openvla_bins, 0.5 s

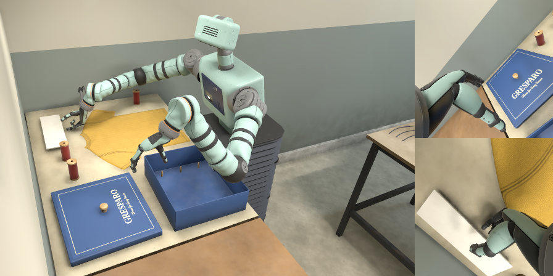R -637 -62 1611, -87 43 -23, 20 74 65, 25, tips 13 13 104, 13 65 105, 6 37 62. L -173 78 1074, -9 83 55, 89 -19 42, 81, tips 13 10 103, 18 -89 104, 3 -90 105. Base. Camera 923, 8 -83 -55

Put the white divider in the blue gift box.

124 130 128 133 135 119 79 128 128 128 128 128 128 128 128 128 128 128 128 128 128 128 255 128 128 128 128 128 128 128 128 128 128 128 128
